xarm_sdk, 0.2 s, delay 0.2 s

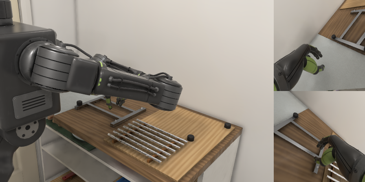R 422 -35 68, 0 0 -100, 100 1 0, 36, tips 15 21 124, 24 72 125, 6 72 125, -10 41 65, -22 39 59. L 473 306 103, -1 -1 -100, -93 38 0, 28, tips 15 -25 125, 24 -68 126, 6 -69 126, -10 -40 66, -21 -39 59. Base. Camera -285 -731 524, 72 59 -37, 65 -76 4
right.set_servo_cartesian([422.0, -34.7, 68.2, 179.9, -0.1, 90.8])
right.set_gripper_position(318)
right.move_thumb(15.1, 21.4, 124.3)
right.move_index(24.2, 72.4, 125.0)
right.move_middle(6.5, 72.3, 125.2)
right.move_ring(-9.8, 41.0, 64.9)
right.move_little(-21.7, 38.9, 58.8)
left.set_servo_cartesian([472.6, 306.4, 102.5, 179.9, -1.0, -112.2])
left.set_gripper_position(250)
left.move_thumb(14.8, -25.4, 124.5)
left.move_index(23.5, -68.4, 125.6)
left.move_middle(6.0, -68.8, 125.8)
left.move_ring(-9.9, -40.4, 65.7)
left.move_little(-21.4, -39.0, 59.5)
base.move(0.0, 0.0, 0.0)

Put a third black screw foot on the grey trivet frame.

right.set_servo_cartesian([443.9, -131.1, 66.5, 179.9, 0.5, 76.8])
right.set_gripper_position(316)
right.move_thumb(15.0, 20.8, 124.3)
right.move_index(24.2, 72.3, 125.0)
right.move_middle(6.5, 72.2, 125.2)
right.move_ring(-9.8, 40.0, 65.9)
right.move_little(-21.5, 38.9, 58.9)
left.set_servo_cartesian([472.7, 306.3, 102.4, 179.8, -0.9, -112.2])
left.set_gripper_position(251)
left.move_thumb(14.8, -25.6, 124.4)
left.move_index(23.6, -69.1, 125.7)
left.move_middle(6.3, -69.2, 125.4)
left.move_ring(-9.9, -40.4, 65.5)
left.move_little(-20.9, -39.1, 59.2)
base.move(-0.1, -0.2, 0.0)
